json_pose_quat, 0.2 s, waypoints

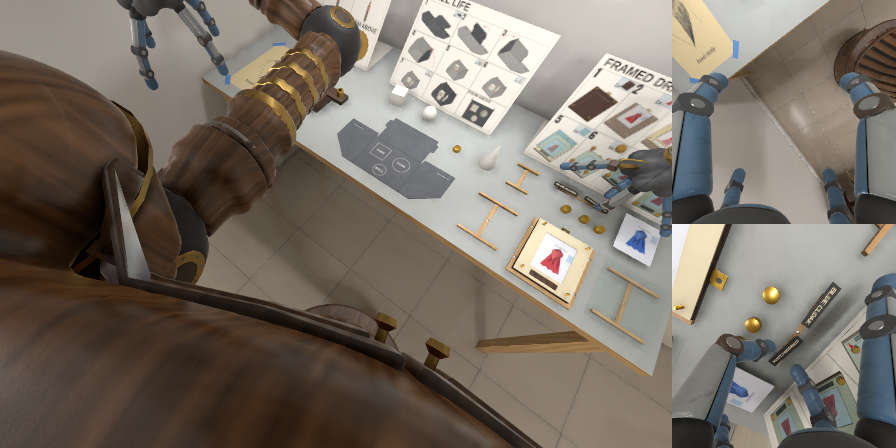R 803 -481 46, -1 0 -100, 92 -39 -1, 37, tips 0 -30 179, 141 0 162, 0 27 179, -146 0 158. L 501 639 317, 0 0 -100, 0 -100 0, 195, tips 0 110 179, 110 0 179, 0 -110 179, -110 0 179. Base. Camera 93 27 730, 38 20 -90, 45 -89 0
{"right": {"position": [0.803, -0.481, 0.046], "rotation": [0.003, -0.833, -0.553, 0.002], "gripper": 0.037, "thumb": [0.000, -0.030, 0.179], "index": [0.141, 0.000, 0.162], "middle": [0.000, 0.027, 0.179], "ring": [-0.146, 0.000, 0.158]}, "left": {"position": [0.501, 0.639, 0.317], "rotation": [0.000, 1.000, 0.000, -0.001], "gripper": 0.195, "thumb": [0.000, 0.110, 0.179], "index": [0.110, 0.000, 0.179], "middle": [0.000, -0.110, 0.179], "ring": [-0.110, 0.000, 0.179]}, "base": [0.000, 0.000, 0.000]}

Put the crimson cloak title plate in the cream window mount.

{"right": {"position": [0.804, -0.481, 0.045], "rotation": [0.000, -0.833, -0.553, 0.001], "gripper": 0.018, "thumb": [0.000, -0.021, 0.174], "index": [0.143, 0.000, 0.160], "middle": [0.000, 0.009, 0.171], "ring": [-0.141, 0.000, 0.162]}, "base": [0.000, 0.000, 0.001]}
